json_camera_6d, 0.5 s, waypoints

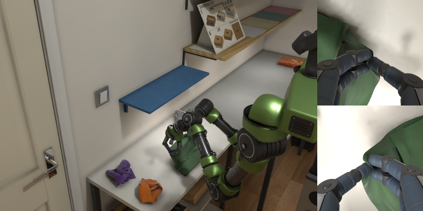R 174 159 1758, -7 82 57, 58 50 -64, 0, tips 0 -6 143, 12 6 145, -12 6 145. L 64 235 1611, -13 84 53, -93 -28 23, 0, tips 0 6 143, 12 -7 145, -12 -7 145. Camera 1093, 1 -87 -50
{"right": {"position": [0.174, 0.159, 1.758], "rotation": [0.814, -0.286, 0.505, 0.576, 0.502, -0.645], "gripper": 0.000, "thumb": [0.000, -0.006, 0.143], "index": [0.012, 0.006, 0.145], "middle": [-0.012, 0.006, 0.145]}, "left": {"position": [0.064, 0.235, 1.611], "rotation": [-0.338, 0.464, -0.819, -0.933, -0.281, 0.225], "gripper": 0.000, "thumb": [0.000, 0.006, 0.143], "index": [0.012, -0.007, 0.145], "middle": [-0.012, -0.007, 0.145]}}

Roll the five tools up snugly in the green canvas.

{"right": {"position": [0.140, 0.175, 1.798], "rotation": [0.818, -0.283, 0.502, 0.570, 0.523, -0.634], "gripper": 0.000, "thumb": [0.000, -0.001, 0.141], "index": [0.012, 0.003, 0.144], "middle": [-0.012, 0.003, 0.144]}, "left": {"position": [0.025, 0.250, 1.654], "rotation": [-0.341, 0.464, -0.817, -0.929, -0.301, 0.216], "gripper": 0.000, "thumb": [0.000, 0.001, 0.141], "index": [0.012, -0.004, 0.143], "middle": [-0.012, -0.003, 0.143]}}
